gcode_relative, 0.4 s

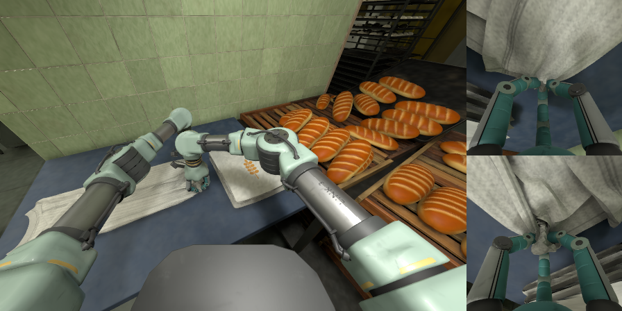R 509 141 16, 0 0 -100, 74 -67 0, 8, tips 0 -18 145, 13 6 146, -4 2 146. L 681 208 19, 7 0 -100, -7 100 -1, 6, tips 0 9 147, 13 -7 145, -5 -6 147. Base. Head 0 42. Camera 110 1 561, 74 0 -67, 0 -100 0

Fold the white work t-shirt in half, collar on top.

T1 G91 G1 X0.0 Y-0.3 Z6.5 A0.0 B0.0 C0.0 S0.3
T2 G91 G1 X-0.2 Y-0.1 Z6.4 A0.0 B0.0 C0.0 S0.5
